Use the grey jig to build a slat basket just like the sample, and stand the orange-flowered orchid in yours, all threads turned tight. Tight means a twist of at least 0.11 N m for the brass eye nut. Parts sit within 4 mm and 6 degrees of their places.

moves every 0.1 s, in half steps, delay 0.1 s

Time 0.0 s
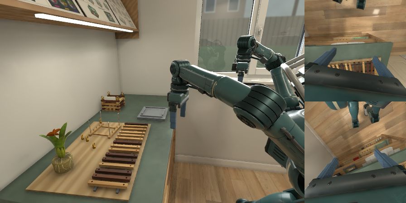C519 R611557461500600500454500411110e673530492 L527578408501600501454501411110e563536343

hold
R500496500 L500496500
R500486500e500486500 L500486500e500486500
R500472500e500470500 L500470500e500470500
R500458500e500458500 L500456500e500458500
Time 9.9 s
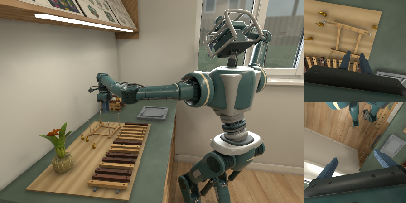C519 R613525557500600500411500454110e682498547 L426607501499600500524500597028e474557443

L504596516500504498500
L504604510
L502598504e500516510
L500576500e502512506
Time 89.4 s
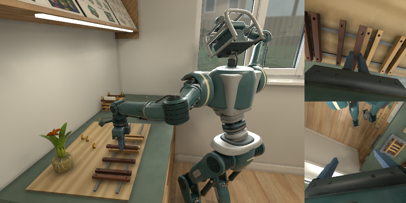C519 R613525557500600500411500454110e682498547 L463620431500600500513500599015e518553383

L529472602500502500500
L529474602
L531474602
L531474604e432506550
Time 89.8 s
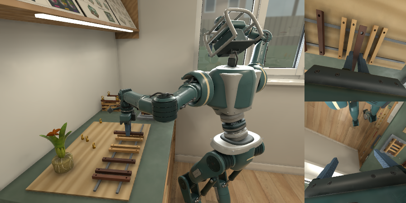C519 R613525557500600500411500454110e682497547 L470614453500600500514500599015e506553390

L531474604500502500500e428512558
L531474604
L529472604
L531474602
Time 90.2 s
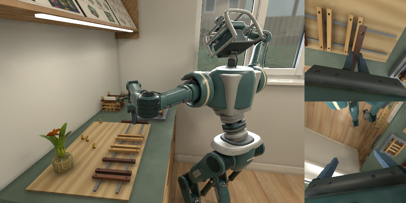C519 R613525557500600500411500454110e682498547 L476608475500600500515500599015e491555404

L531474602
L531474604502502500500
L531476604
L531480604500502500500
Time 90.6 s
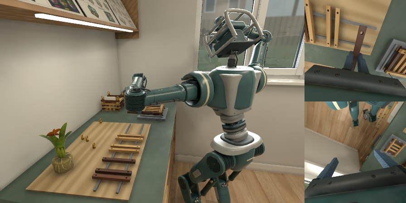C519 R613525557500600500411500454110e682498547 L483603496500600500516500599015e479556424

L531486606500502500500
L531490606
Re500500500 L531496606e487494612
L531498606
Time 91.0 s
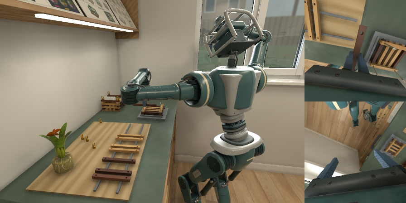C519 R613525557500600500411500454110e682498547 L489600518500600499517501599015e473556449

L531500606502502500500
L531502606
L531502606
L531500606
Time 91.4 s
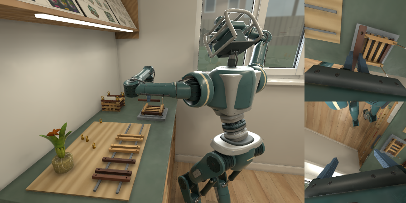C519 R613525557500600500411500454110e682498547 L495600541501600500517500598015e476556472

L531500604502502502500
L529500600
L525500580
L516500556500502500500
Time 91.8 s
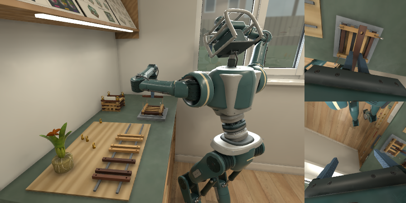C519 R613525557500600500411500454110e682498547 L502600562500600500518500598015e484555492

L506500528
L500500510
hold
hold
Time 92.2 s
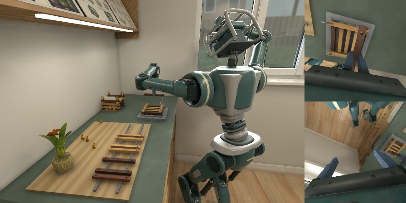C519 R613525557500600500411500454110e682498547 L503601568500600500519500598015e486555495

hold
hold
L504506516
L506512532498500498500
L506512534
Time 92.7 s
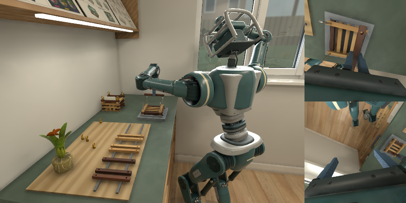C519 R613525557500600500411500454110e682498547 L504602571501600499519501598015e488555498

L504508524498500498500
L502508510498500498500
L500510502496500498500
L500512500496500498500
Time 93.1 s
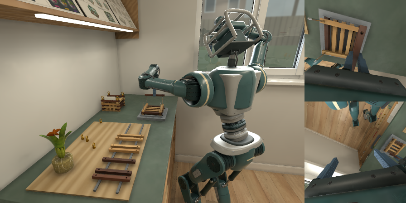C519 R613525557500600500411500454110e682498547 L504604574502600497519503598015e491556502

L500514502
L498512502498500498500
L498510502
L500512500
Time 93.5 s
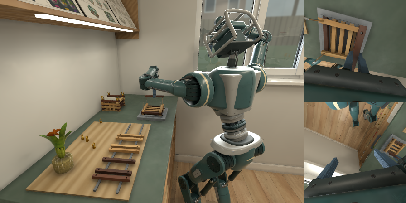C519 R613525557500600500411500454110e682498547 L504606574503600495519504598015e491557503

L500514500
hold
hold
hold
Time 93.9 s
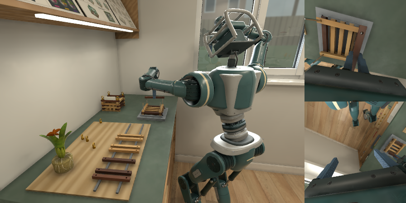C519 R613525557500600500411500454110e682498547 L504608574503600495519504598015e491558502

L500510500504500504500
L500522500508500506500
L502544500508500504500
L502558500504500502500
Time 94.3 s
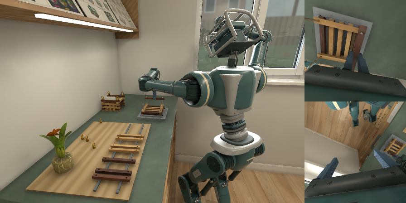C519 R613525557500600500411500454110e682498547 L504613574501600499519501598015e490560501

L500554500
L500536500500500500510
L500518500502500500509
hold
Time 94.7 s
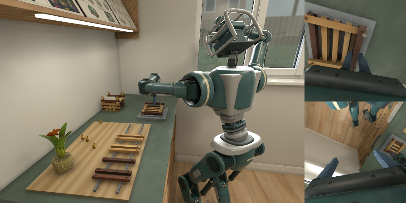C519 R613525557500600500411500454110e682498547 L505621574500600500519500598024e490564500

hold
L500496500
L500480500
L500456500
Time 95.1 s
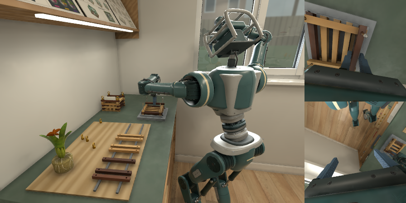C519 R613525557500600500411500454110e682498547 L505620574500600500519500598024e490564500

L500426498
L498408492
L490426460
L477460424
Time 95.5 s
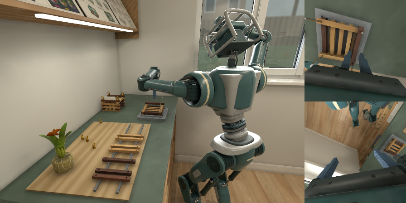C519 R614525557500600500411500454110e682498547 L504604571500600501519499598024e487557497

L469486398498498500500
L469496392
L471502392e457500398
L469504390e465498392
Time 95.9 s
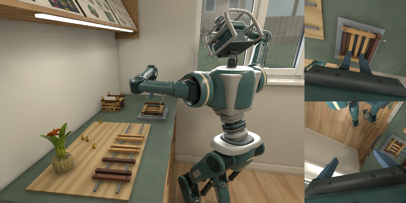C519 R613525557500600500411500454110e682498547 L498602549500600500518500598024e477556477

L469504390500498500500e473498388
L469504390
L469506390
L469508390
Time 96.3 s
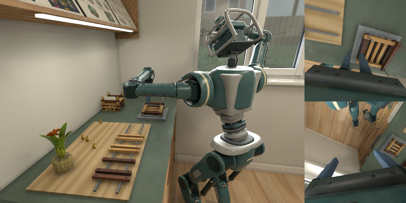C519 R613525557500600500411500454110e682498547 L491602527499600501517499598024e473556454

L471510390498498498500
L471510392
L469510394
L469512394
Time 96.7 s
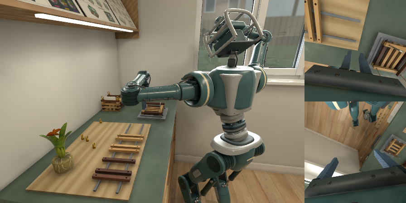C519 R613525557500600500411500454110e682498547 L485604504500600501517499599024e477556429

L471514392498498500500
L471514394
L469512394e561494402
L469512394e567498412
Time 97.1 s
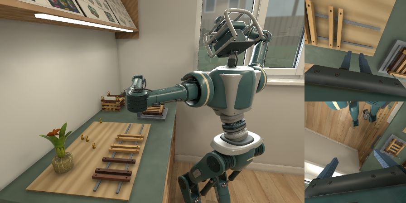C519 R613525557500600500411500454110e682498547 L479607481500600500516500599024e489554407

L471512394500498500500e573498418
L471514392e577492425
L469514394e576496435
L469516394
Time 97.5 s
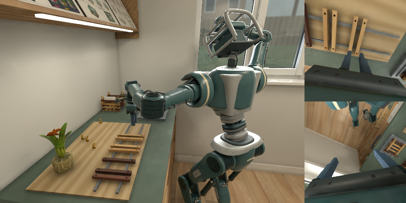C519 R613525557500600500411500454110e682498547 L472609459500600500515500599024e505554391

L469518396
L471522394498498500500
L471526396e558502470
L471532398e550506476
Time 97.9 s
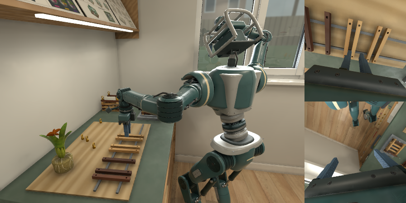C519 R613525557500600500411500454110e682498547 L466614437500600500514500599024e518553383

L471538402e538506484
L473540406500498500500e530504488
L479536424e520510492
L486526448
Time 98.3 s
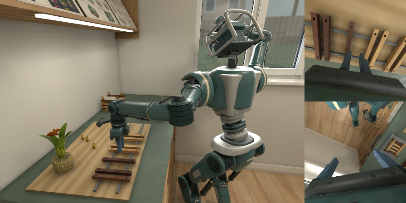C519 R613525557500600500411500454110e682498547 L461622417500600501513499599024e525555380

L492514474
hold
hold
hold
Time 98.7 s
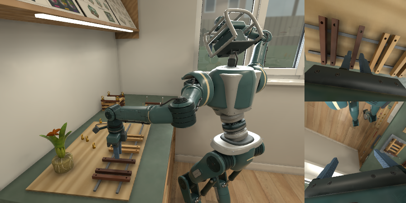C519 R613525557500600500411500454110e682497547 L460623414500600500513500599024e525555380

L500518502
L500536504
L500544504
L500540502
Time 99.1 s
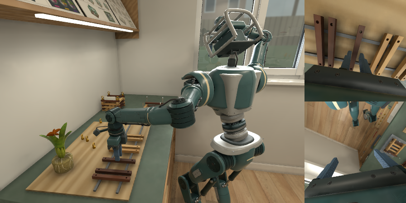C519 R613525557500600500411500454110e682497547 L460629415500600500513500599024e524556380

L500524500
hold
hold
L500500500500500500476
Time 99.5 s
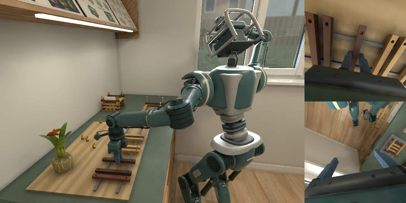C519 R613525557500600500411500454110e682497547 L460632415500600500513500599024e523556380

L500500500
hold
hold
L500496500
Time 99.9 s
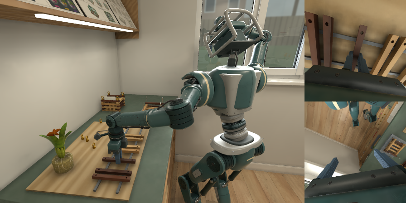C519 R613525557500600500411500454110e682497547 L460632415500600500513500599015e523556380

L500480500e504502498
L502460506e506498496
Re500500498 L508442528e502488500
L516434552e496482502
